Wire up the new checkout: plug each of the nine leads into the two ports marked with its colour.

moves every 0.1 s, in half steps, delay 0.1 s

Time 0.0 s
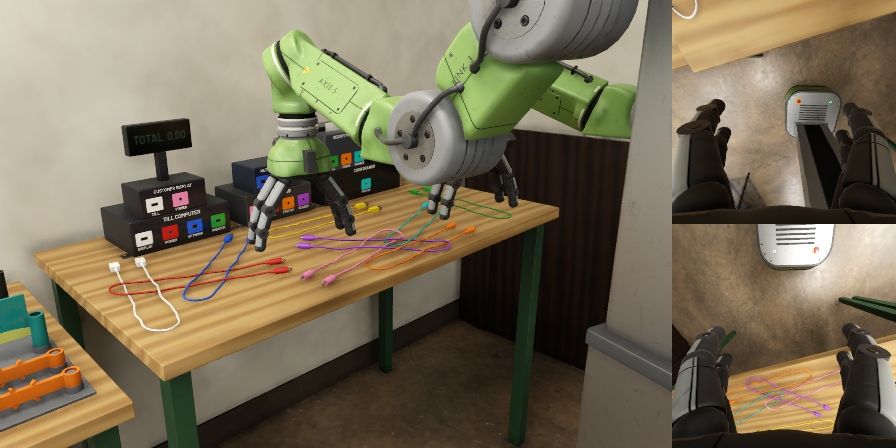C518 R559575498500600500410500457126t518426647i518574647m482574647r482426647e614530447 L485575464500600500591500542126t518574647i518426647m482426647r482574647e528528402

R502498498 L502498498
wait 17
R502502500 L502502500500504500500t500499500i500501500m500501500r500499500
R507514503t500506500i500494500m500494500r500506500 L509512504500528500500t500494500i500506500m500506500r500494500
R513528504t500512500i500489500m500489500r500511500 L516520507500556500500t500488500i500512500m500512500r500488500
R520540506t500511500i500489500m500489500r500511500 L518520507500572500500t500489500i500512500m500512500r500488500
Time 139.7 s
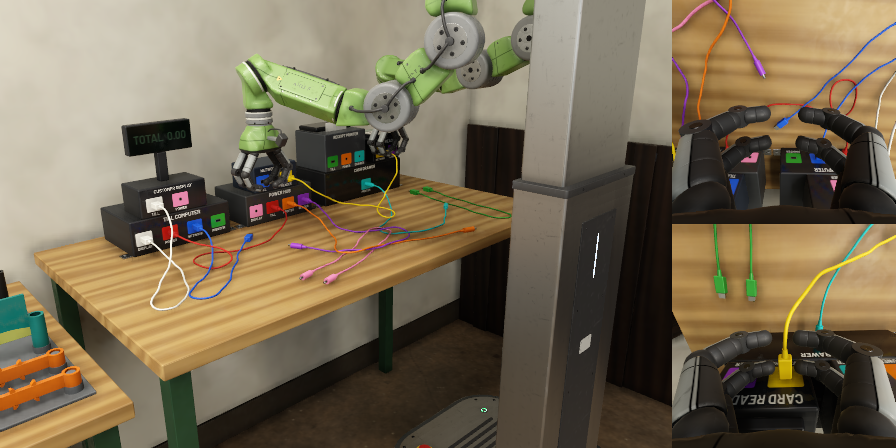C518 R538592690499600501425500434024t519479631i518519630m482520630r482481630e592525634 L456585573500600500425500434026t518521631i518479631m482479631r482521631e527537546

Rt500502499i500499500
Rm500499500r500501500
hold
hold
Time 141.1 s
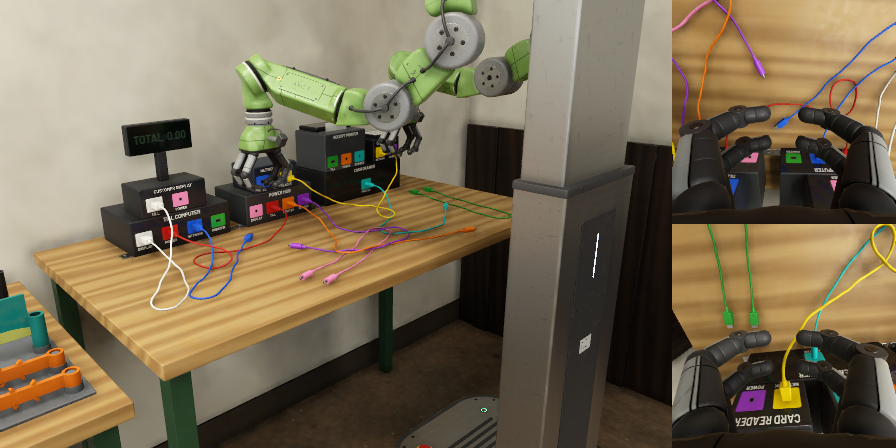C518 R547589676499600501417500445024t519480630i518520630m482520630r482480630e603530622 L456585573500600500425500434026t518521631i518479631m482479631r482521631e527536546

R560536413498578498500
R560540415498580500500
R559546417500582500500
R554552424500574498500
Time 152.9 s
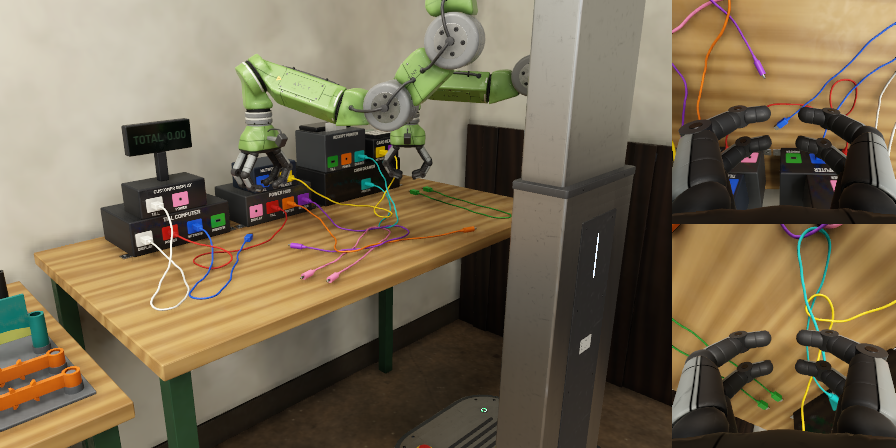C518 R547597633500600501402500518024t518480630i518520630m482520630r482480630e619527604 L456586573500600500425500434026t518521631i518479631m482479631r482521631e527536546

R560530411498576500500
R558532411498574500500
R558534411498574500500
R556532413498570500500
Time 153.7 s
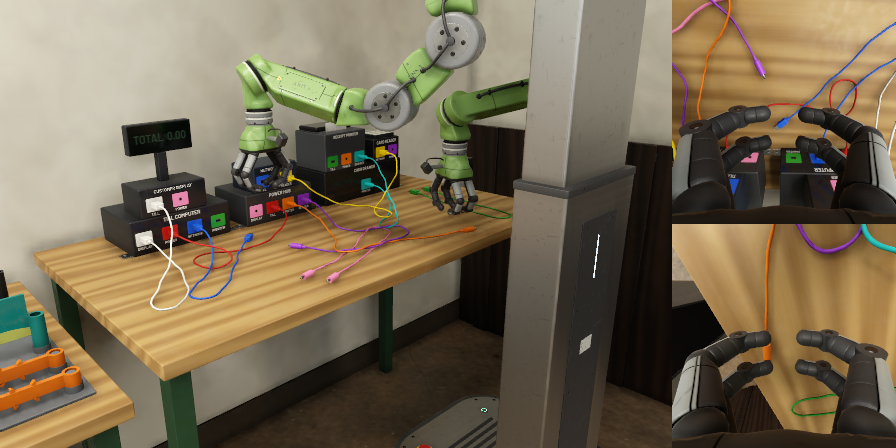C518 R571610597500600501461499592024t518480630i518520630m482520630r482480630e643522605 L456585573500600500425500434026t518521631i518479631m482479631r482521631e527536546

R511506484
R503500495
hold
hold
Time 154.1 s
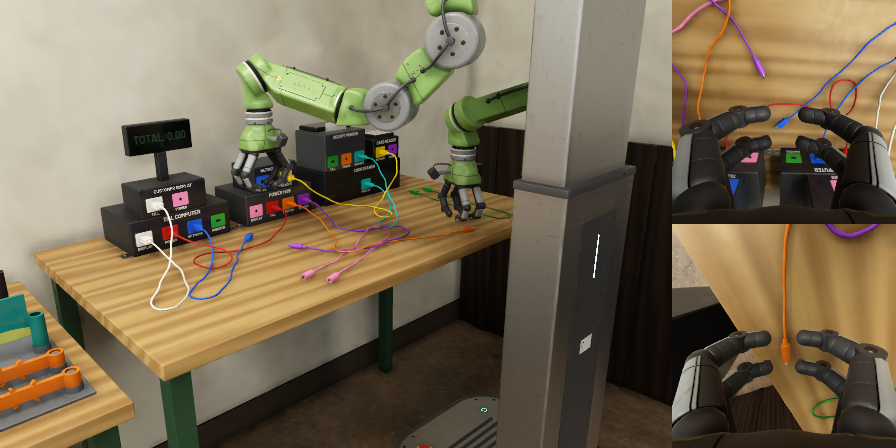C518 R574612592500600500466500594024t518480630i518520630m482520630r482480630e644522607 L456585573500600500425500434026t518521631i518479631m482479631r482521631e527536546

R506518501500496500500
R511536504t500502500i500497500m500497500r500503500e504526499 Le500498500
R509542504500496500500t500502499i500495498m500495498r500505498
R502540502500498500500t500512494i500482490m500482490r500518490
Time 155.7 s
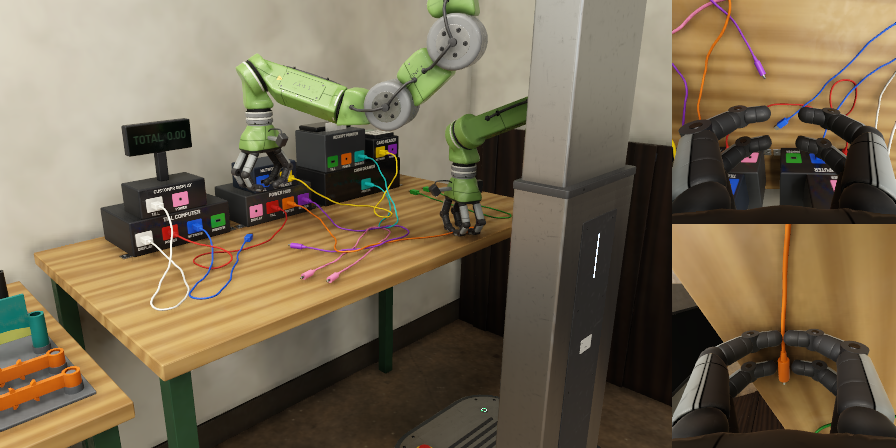C518 R574622593500600500463500593000t518491631i518508631m482516630r482484630e644528607 L456585573500600500425500434026t518521631i518479631m482479631r482521631e527536546

Rt500504497i500491495m500492497r500508497
Rt500515488i500476481m500475484r500525484
Rt500524478i500466464m500465469r500535469
Rt500526476i500465461m500466467r500534467
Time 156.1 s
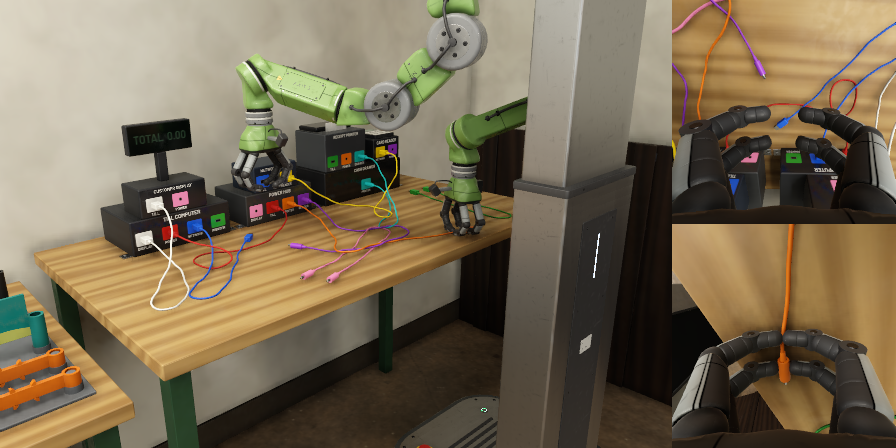C518 R574623593499600500463500593000t519493629i518506630m482511628r482488628e644528607 L456585573500600500425500434026t518521631i518479631m482479631r482521631e527536546

R502496500t500524479i500466464m500467469r500533469
R502490500t500523480m500467470r500533470
R502480500t501523480i500465464m500466470r500534470
R502472498t501524478i500463462m500465469r500536469
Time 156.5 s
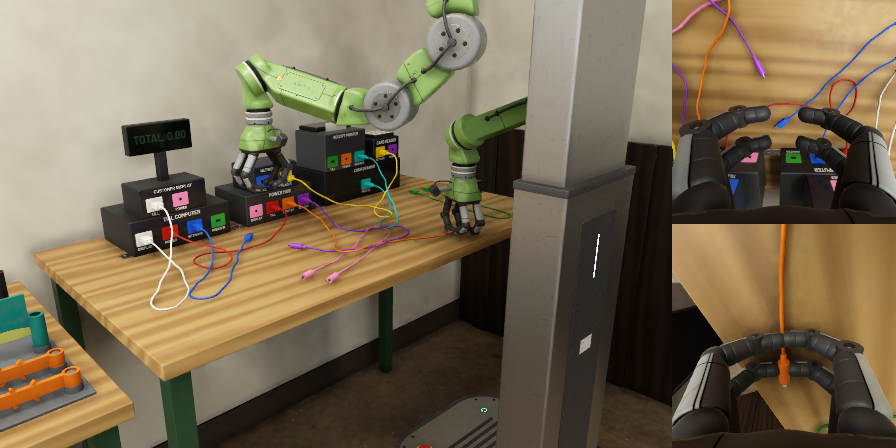C518 R575622593500600500463500593000t517497627i518505629m482510627r482489627e644528607 L456585573500600500425500434026t518521631i518479631m482479631r482521631e527536546

R502468498t502524477i500462459m500464468r500536468
R500468500t503524477i500461458
R502480500m500463467r500536467
Rt503525476i500461457m500463466
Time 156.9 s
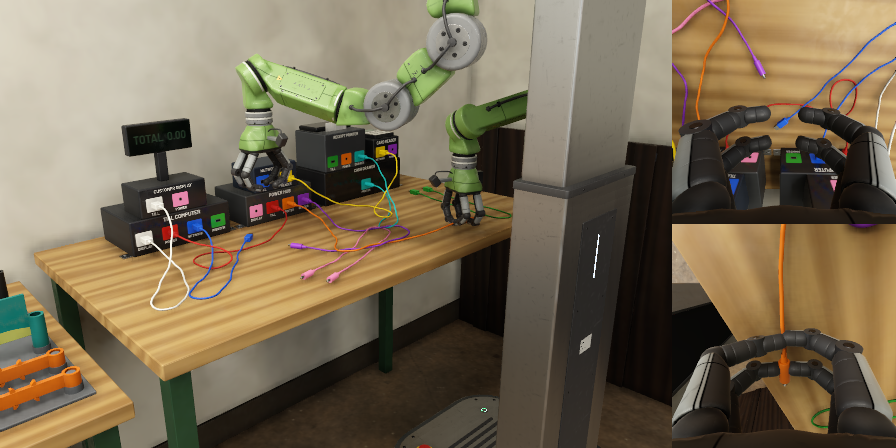C518 R575616593500600500463500593000t516497628i518505630m482511628r482489628e645526607 L456585573500600500425500434026t518521631i518479631m482479631r482521631e527536546

Rt504525476i500460456m500462465r500537466
hold
hold
hold
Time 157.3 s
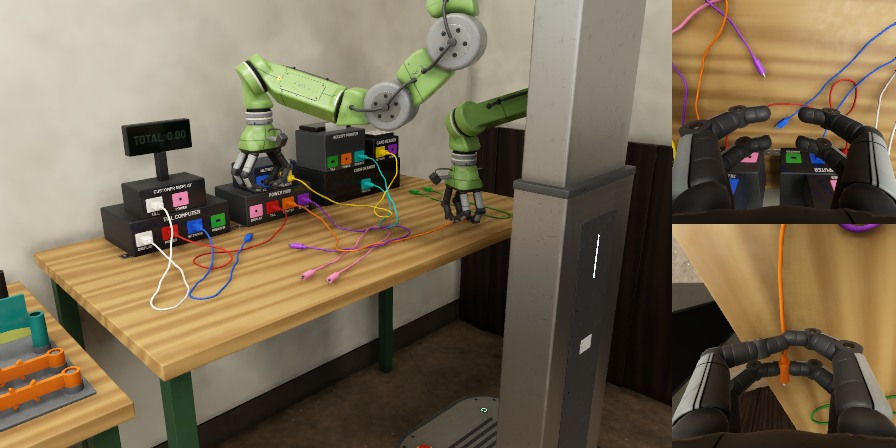C518 R575615593500600500463500593000t515499627i518506631m482511628r482489628e645526607 L456585573500600500425500434026t518521631i518479631m482479631r482521631e527536546

R489484515500494500500t504523477e496506493
R474468532500486500500i500460455
R457454551500466500500
R445448564500444500500i500460454r500537465
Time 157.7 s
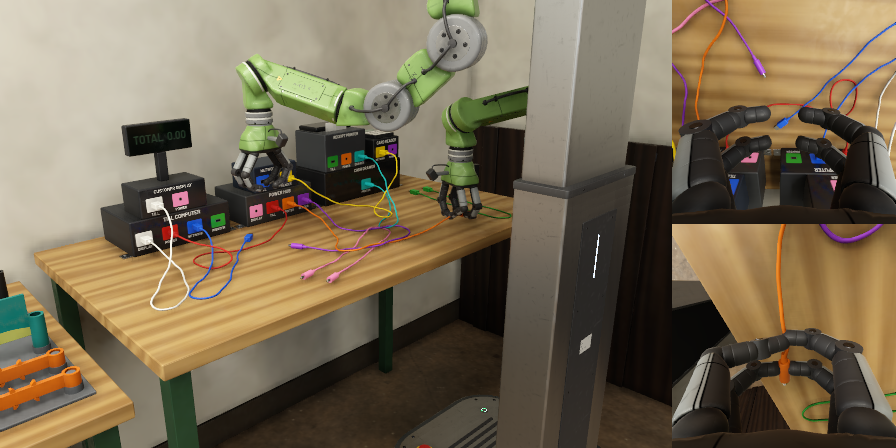C518 R572612596500600500459500591000t515499627i518506632m482510628r482489628e645526605 L456585573500600500425500434026t518521631i518479631m482479631r482521631e527536546

R437450574502430500500t504524476
R434458578502426500500
R432462579502424500500
R432466581502422502500
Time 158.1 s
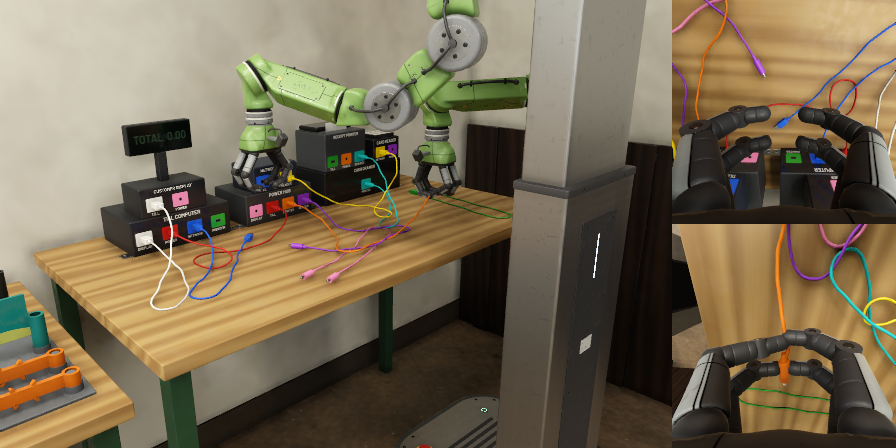C518 R559602611500600500422500563000t515498627i518506632m482510628r482489628e634528601 L456585573500600500425500434026t518521631i518479631m482479631r482521631e527536546

R432468581502420502500
R432470581502422500500
R432470579502422500500
R432472581502422502500
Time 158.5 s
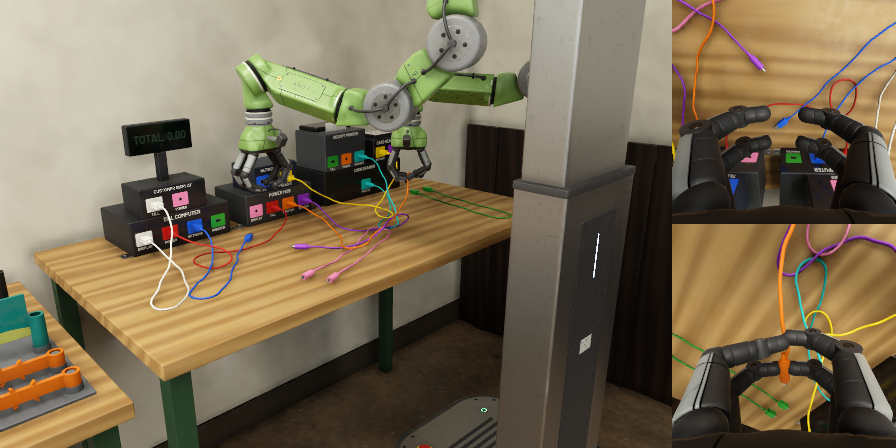C518 R544595629500600500400500510000t515499627i518506632m482510628r482489628e617530605 L456585573500600500425500434026t518521631i518479631m482479631r482521631e527536546

R432478581500422502500
R432484581502424500500
R436492576502436502500
R442500569502450502500
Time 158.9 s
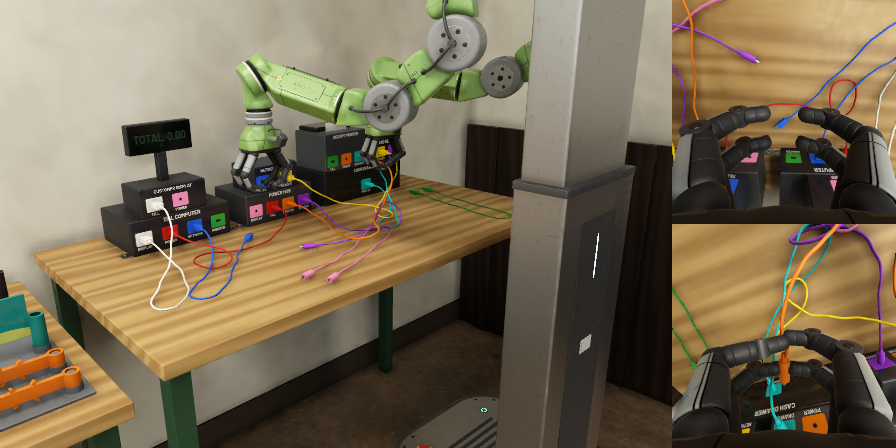C518 R528591646500600500411500454000t515499627i518506632m482510628r482489628e598528614 L456585573500600500425500434026t518521631i518479631m482479631r482521631e527536546

R457506551502470502500
R472506534502486502500
R489504516
R499500504
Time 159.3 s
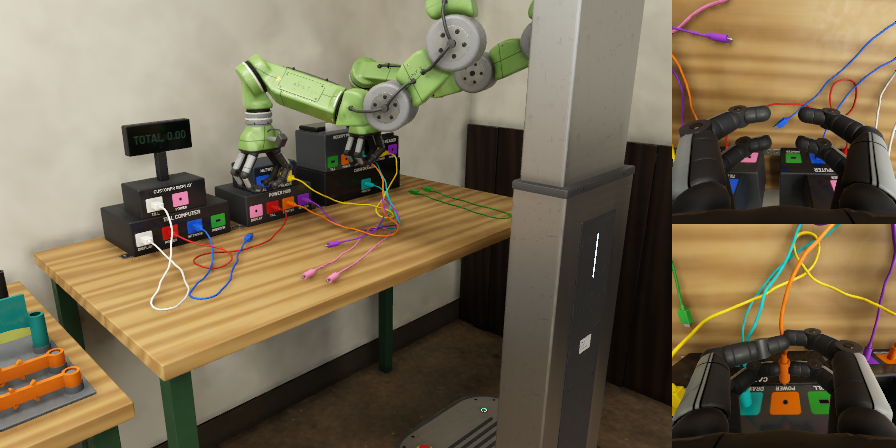C518 R518592658500600500425500434000t515499627i518506632m482510628r482489628e587526622 L456586573500600500425500434026t518521631i518479631m482479631r482521631e527536546

hold
hold
hold
R502500500
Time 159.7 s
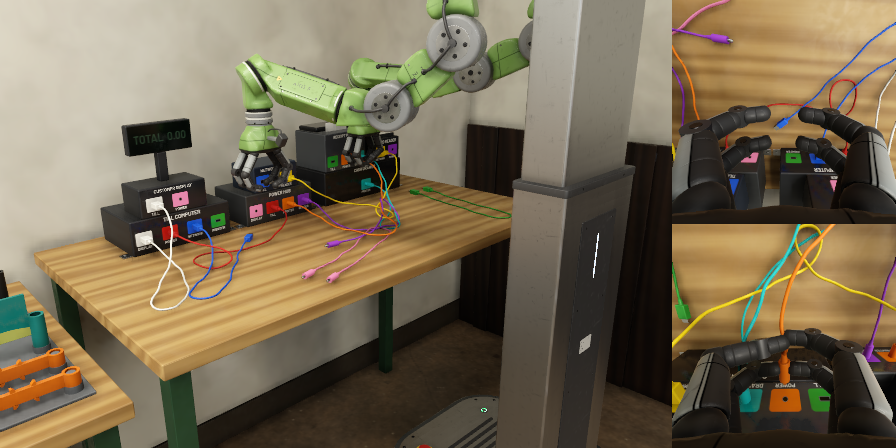C518 R518592659500600501425500433000t515499627i518506632m482510628r482489628e586526622 L456585573500600500425500434026t518521631i518479631m482479631r482521631e527536546

hold
R502500500
hold
R504500499
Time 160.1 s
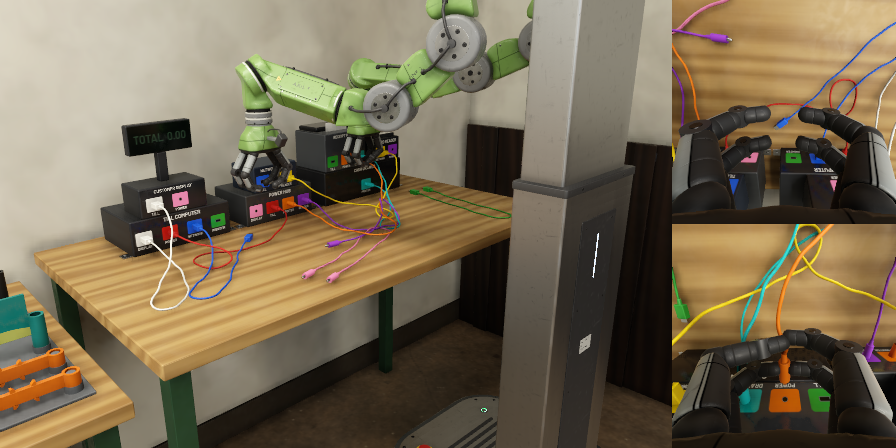C518 R517592659500600501425500433000t515499627i518506632m482510628r482489628e586526622 L456586573500600500425500434026t518521631i518479631m482479631r482521631e527536546

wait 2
Ri500460453
Re496486503 Le500488500
R495498507
R487496517
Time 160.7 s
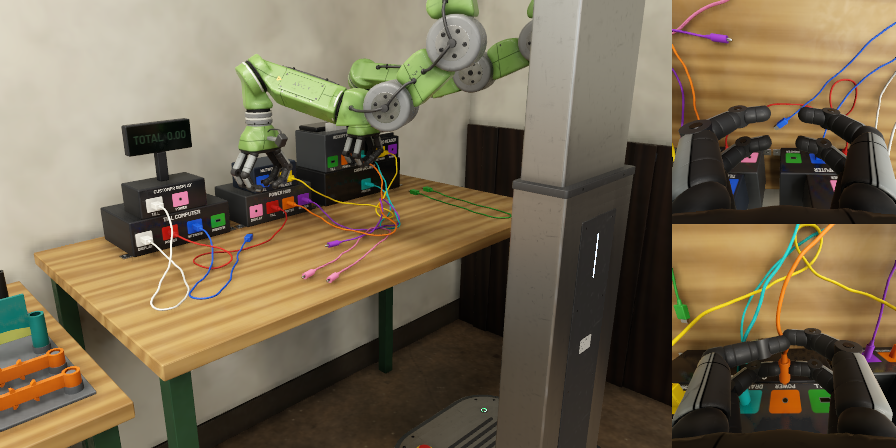C518 R518592659500600501425500433000t515499628i518506632m482510629r482490628e586525622 L456585573500600500425500434026t518521631i518479631m482479631r482521631e527536546

R487498519
R487496517
R490498512
R494498509
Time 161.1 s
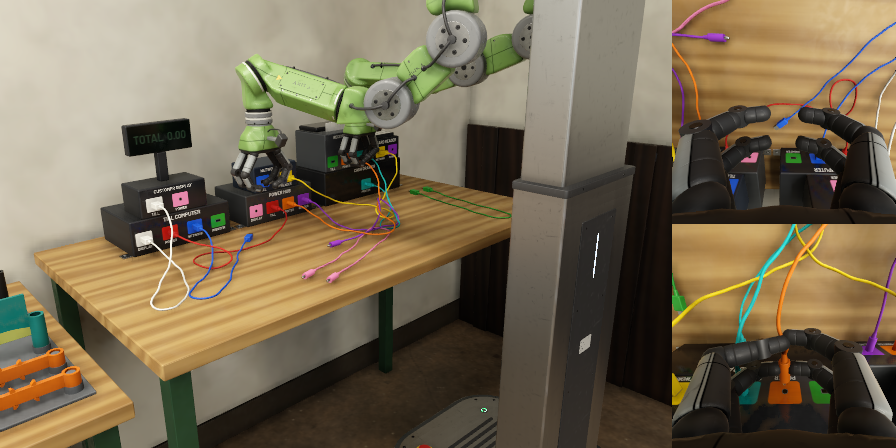C518 R514592662500600501425500433000t515499628i518506632m482510629r482490628e582522625 L456586573500600500425500434026t518521631i518479631m482479631r482521631e528535546

R497498507
R499498506
R499498506
R495496507
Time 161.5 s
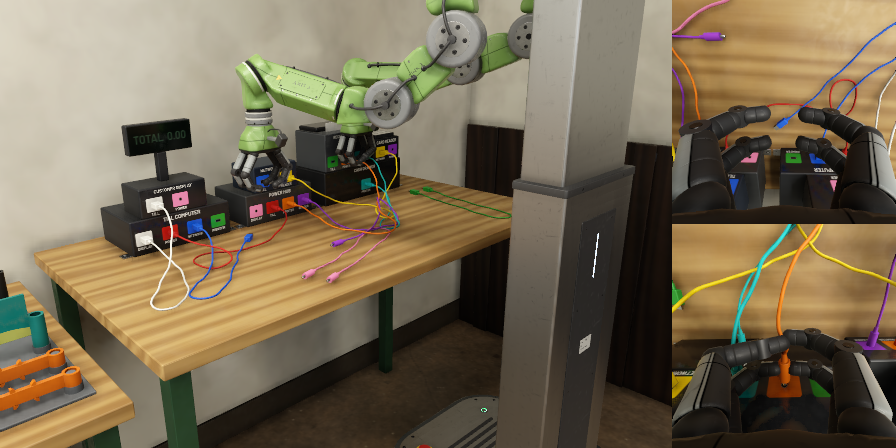C518 R513592664500600501425500433000t515499628i518506632m482511629r482490628e580522626 L456585573500600500425500434026t518521631i518479631m482479631r482521631e528535546

R494496509
R492494512
hold
hold
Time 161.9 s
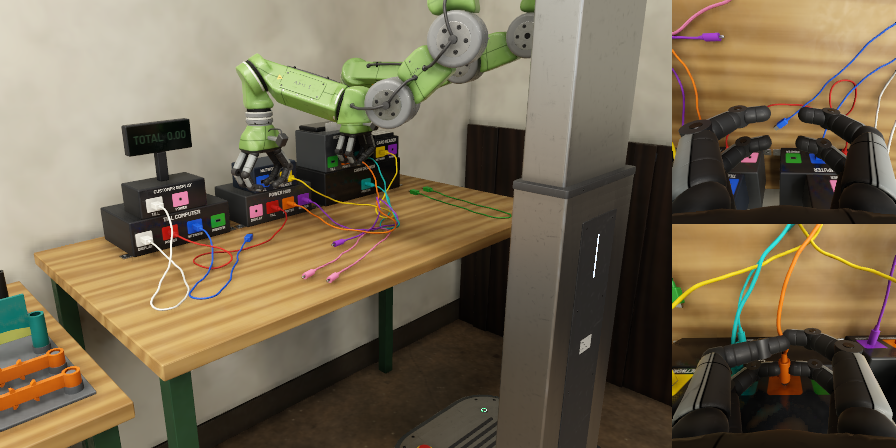C518 R512592665500600501425500433000t515499628i518506632m482511629r482490628e579521627 L456585573500600500425500434026t518521631i518479631m482479631r482521631e527535546

hold
R492494512
R489494515
R487494517
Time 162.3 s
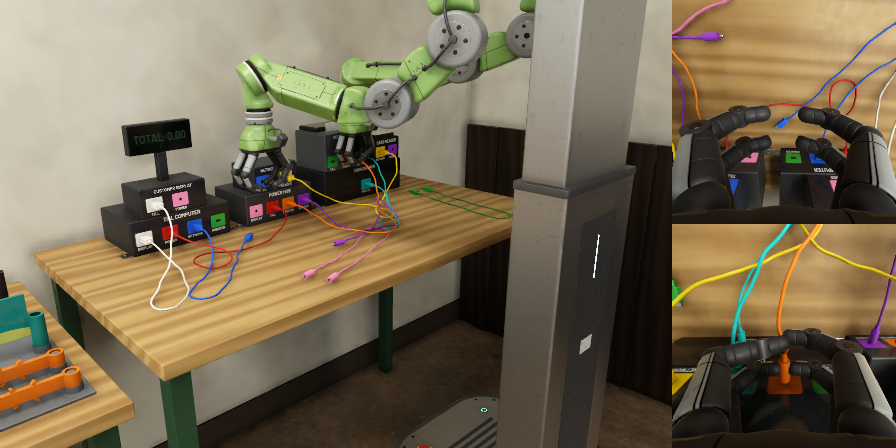C518 R512592665500600501426501433000t515499628i518506632m482510629r482489628e579521627 L456585573500600500425500434026t518521631i518479631m482479631r482521631e527535546

R485492519
R485494517498502500500
R485492517
hold
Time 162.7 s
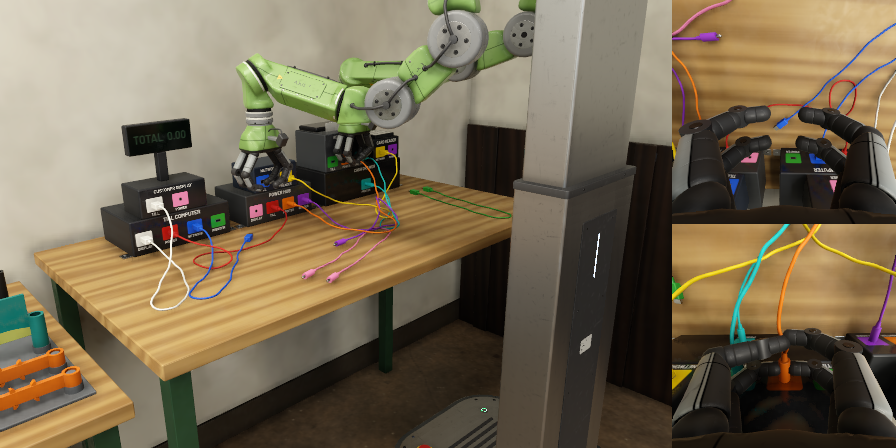C518 R511592666500600501425501433000t515499628i518506632m482510629r482489629e577520628 L456585572500600500425500434026t518521631i518479631m482479631r482521631e527535546

hold
R492496510
R499498504
R498498502
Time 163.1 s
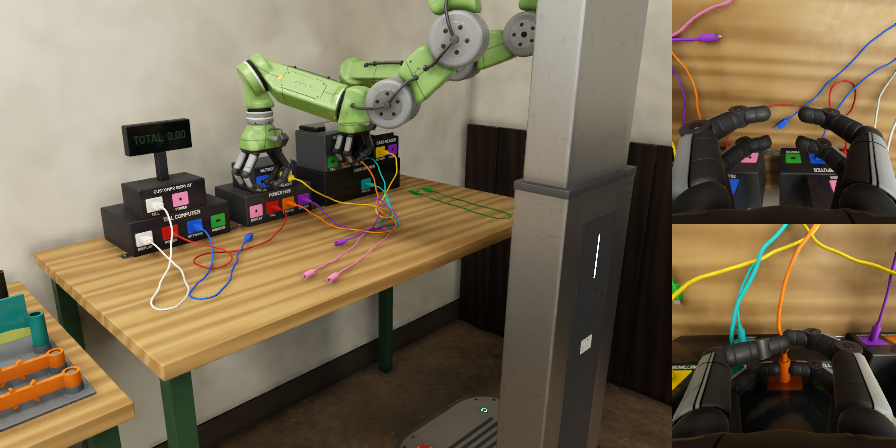C518 R511592666500600501425500434000t515499628i518506632m482510629r482489629e577520628 L457585572500600500425500434026t518521631i518479631m482479631r482521631e527535546

hold
R499498504
hold
Rt505523477i500460453m500463465r500537465
